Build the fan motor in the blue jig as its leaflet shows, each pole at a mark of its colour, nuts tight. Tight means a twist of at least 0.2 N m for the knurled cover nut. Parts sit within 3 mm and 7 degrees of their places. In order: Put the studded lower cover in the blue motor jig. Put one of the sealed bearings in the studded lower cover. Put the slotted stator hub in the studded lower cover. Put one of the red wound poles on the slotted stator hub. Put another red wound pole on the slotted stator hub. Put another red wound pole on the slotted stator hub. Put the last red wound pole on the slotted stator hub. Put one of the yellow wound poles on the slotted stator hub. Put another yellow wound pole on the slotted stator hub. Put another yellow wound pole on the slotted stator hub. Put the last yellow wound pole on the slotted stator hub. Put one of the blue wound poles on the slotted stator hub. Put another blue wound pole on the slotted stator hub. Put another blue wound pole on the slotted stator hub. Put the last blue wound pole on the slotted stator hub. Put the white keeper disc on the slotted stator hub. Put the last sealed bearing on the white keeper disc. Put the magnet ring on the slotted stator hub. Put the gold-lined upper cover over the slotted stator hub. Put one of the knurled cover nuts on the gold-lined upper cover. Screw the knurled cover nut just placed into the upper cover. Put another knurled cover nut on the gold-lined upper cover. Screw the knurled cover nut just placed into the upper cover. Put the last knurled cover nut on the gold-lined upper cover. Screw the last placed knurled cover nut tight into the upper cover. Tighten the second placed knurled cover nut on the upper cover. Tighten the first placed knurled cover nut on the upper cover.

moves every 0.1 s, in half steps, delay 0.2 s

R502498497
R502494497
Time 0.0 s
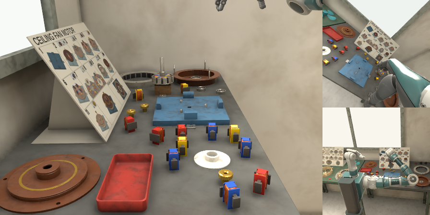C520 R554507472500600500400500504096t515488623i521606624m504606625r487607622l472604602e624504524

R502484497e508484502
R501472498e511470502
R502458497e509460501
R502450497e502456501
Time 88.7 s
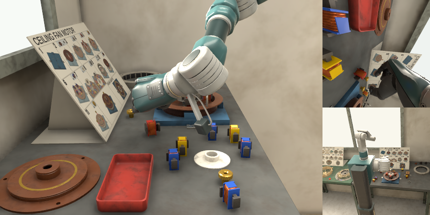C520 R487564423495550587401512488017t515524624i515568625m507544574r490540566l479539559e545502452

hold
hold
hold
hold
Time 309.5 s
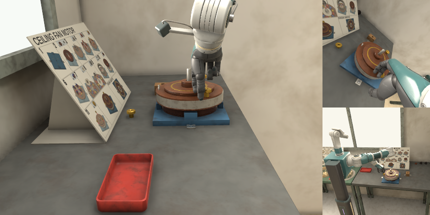C520 R519558436500600500505500600041t515517625i524577626m506570623r490540566l479539559e557470470

R554496519m500501500
R543498506
Rm499498499
hold
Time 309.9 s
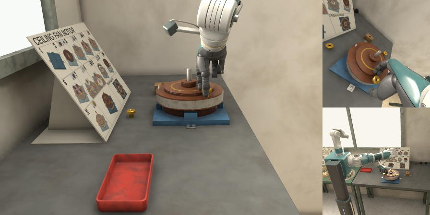C520 R526558443500600499504501600045t515517625i524576626m507578626r490540566l479539559e566469475

hold
R502500489m500499500
R504500481
R520500477
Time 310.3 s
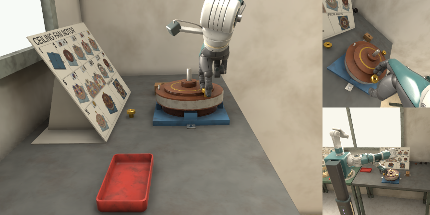C520 R526558443500600500504500600044t515517625i524576626m506577625r490540566l479539559e565469475

R537498480
R538500474
R524500466i498493499
R498498464i498492499
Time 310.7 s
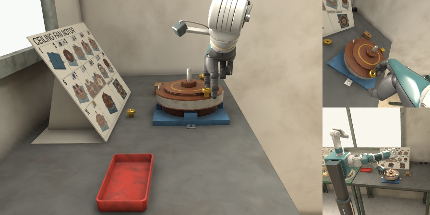C520 R531559439500600500505500600047t515517625i525582626m506576625r490540566l479539559e565471475

R472500472
R452500486
R440500500
R445500515i502504501
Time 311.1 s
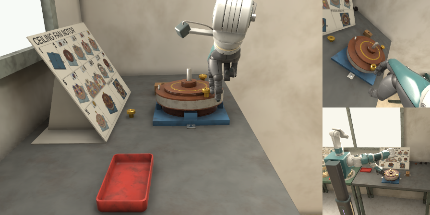C520 R529558433500600500505500600042t515517625i521572624m506576625r490540566l479539559e560472472

R452502528i502503501e500490500
R474506541i501503501m502510503e516488512
R499504546i500502500m501511503
R531498534m501504501
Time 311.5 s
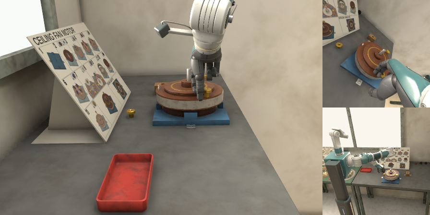C520 R518559438501600500505500600042t515517625i524575626m506574625r490540566l479539559e557470470

R555498520m500501500
R543498506
hold
R501500498
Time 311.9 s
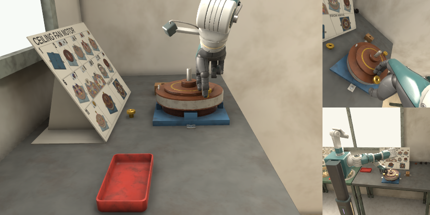C520 R525559443500600500504500600044t515517625i523576625m507577626r490540566l479539559e564469474

Rm500499500
Rt500504500i500497500m500497500
R502498504t500506500i500495500m500494500
R502500508
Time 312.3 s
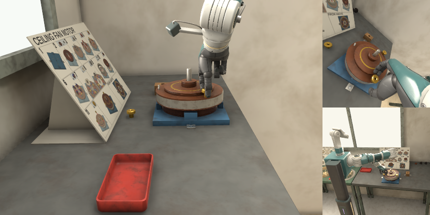C520 R526559443500600500504500600043t515518625i523576625m507576626r490540566l479539559e565470475

Rt500505500i500495500m500494500
Rt500505500i500495500m500494500
Rt500505500i500496500m500494500
Rt500505500i500495500m500494500
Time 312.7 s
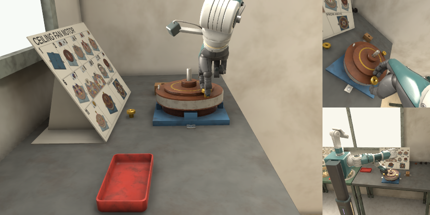C520 R526559444500600500504500600031t515524625i523570625m507570626r490540566l479539559e566469476

Rt500505500i500495500m500494500
R501498498502504501500t500505500i500495500m500494500
R501500498503516499500t500500499i500495500m500499499
R501500498500532500500i500495500
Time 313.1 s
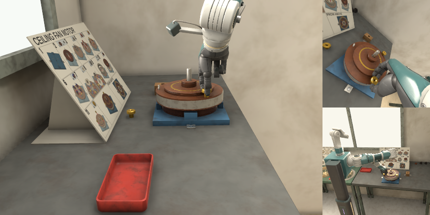C520 R526559444500600500505500600020t515529625i523564625m507564626r490540566l479539559e566469475

R501500498500554500500t501509498i500498499m499494498
R502500497500572500500t502519495i499495498m499489496r500500497l500500498
R502500497500582500500t503526492i498492497m499486495l501500497e481508489
R504498498500584500500t502520494i498492497m500488495r500500497
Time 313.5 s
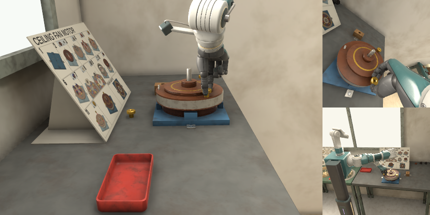C520 R526559444500600500540500592018t515530624i524562625m506564626r490540566l478539559e562471473

R503498499500582500500t502522493i498491497m500487495r500500497l501501497
R503498499500580500500i498490497r500500497
R502498497500572500500m499486495l500501498
R502498497500562500500t503523492m499486494r500501497l500500498
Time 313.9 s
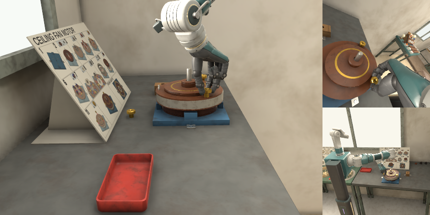C520 R526559444500600500585500553017t515531625i524562625m507563626r490540561l479540555e561473472

R501498498500556500500i498490496l500500498
R502498497500554500500t503524492i498489496r500501497l500501498e509500505
R502498497502554501500
R502498497502554501500t502525491m499486494r500501498l500501498
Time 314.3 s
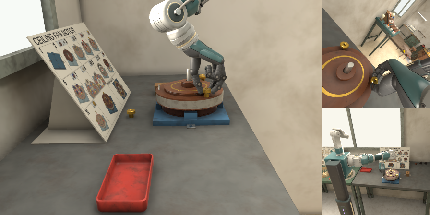C520 R526559445501600500599499513016t515531625i524562625m506563626r490541558l478540553e562474473

R501498498500554500500m499485494
R501498498499554502500i498488496r500501499l500501499
R502498497499554502500t503526490m500485493r500501499
R502498497500554500500
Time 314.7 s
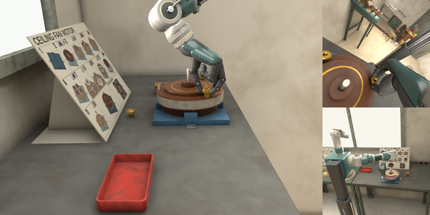C520 R526559445501600500598499478016t515531625i524562625m505563626r490542557l478541551e565475474

R502498497500556500500
R502498497500552500500i497488495m500487494
R502498497500538500500
R502498497500524500500
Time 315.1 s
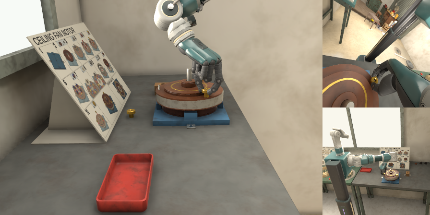C520 R526559445500600500579500438011t514534624i524560625m505560625r490543556l478542551e572475478

hold
hold
R502498497501516503500
R502498497501532503500
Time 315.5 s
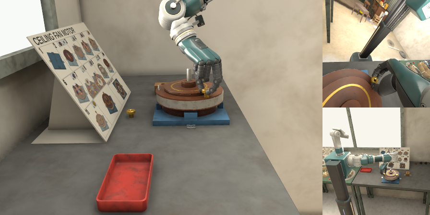C520 R526559445501600500572500430013t514533624i524561625m505560625r490543556l478542551e574475479

R501498498499544502500
R499500497500552500500e531490511
R499500497500556500500
R500498496500556500500
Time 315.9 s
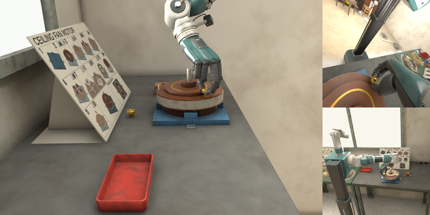C520 R526559445500600500553500415015t515532624i524562625m505561625r490543556l478542551e578475480

R502498497500556500500
R501498498500554500500
R499498497501554503500
R499498497501550503500
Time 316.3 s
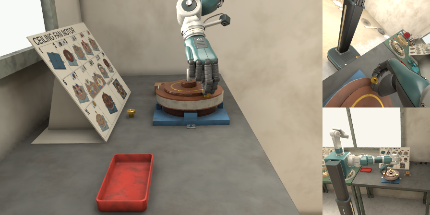C520 R526559445501600500516500401015t513532624i524562625m505561626r490543556l478542551e587473483

R499498497500532500500t506527490i497485495
R501498498500512500500
Rt509527490
hold
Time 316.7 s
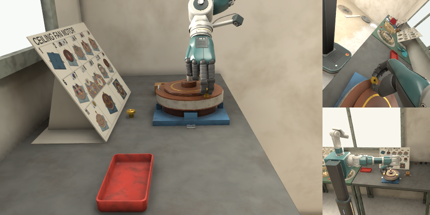C520 R526559444501600500488500401015t511531624i524562625m506561626r490543556l478542551e594472484

Rt508521493i498490496m500490496
Rt502507498i499496499m500496499
Rt500499500i500501500m500501500
R501500498t500499500i500501500
Rt500499500i500502500m500502500
Rt500498500i500502500m500502500
R501498498500502500500t501494500i500506500m500506500r500499502l500499501
